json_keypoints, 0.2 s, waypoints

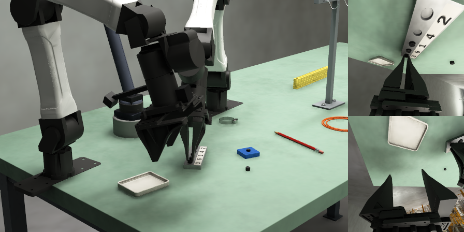R 308 -239 951, 26 13 -96, -31 95 4, 75. L 265 -90 876, 27 -48 -84, 86 52 -2, 9. Camera 1010 -1049 1369, -60 73 -31, 77 63 -1
{"right": {"points": [277.2, -255.0, 1065.7, 323.1, -284.5, 948.8, 293.5, -194.4, 953.0]}, "left": {"points": [232.7, -32.8, 976.1, 277.0, -82.6, 875.2, 252.6, -97.3, 875.8]}}

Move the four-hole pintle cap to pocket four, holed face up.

{"left": {"points": [232.2, -31.9, 988.2, 274.4, -86.8, 889.7, 257.3, -97.2, 890.2]}}
